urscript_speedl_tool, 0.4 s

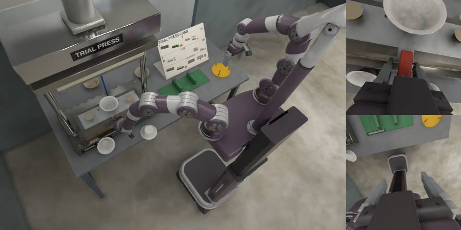R 397 942 946, 0 100 0, 82 0 57, 94. L -252 1271 711, -36 76 54, 83 0 55, 55. Base. Camera 2209, 6 85 52, 100 -7 0

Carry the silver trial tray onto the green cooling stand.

speedl(in_tool([0.000, 0.000, 0.000, 0.00, 0.00, 0.00]), a=5) # right
rq_move(0) # right
speedl(in_tool([0.001, 0.000, 0.000, 0.00, 0.00, 0.00]), a=5) # left
rq_move(196) # left
set_base([0.000, 0.000, 0.000])
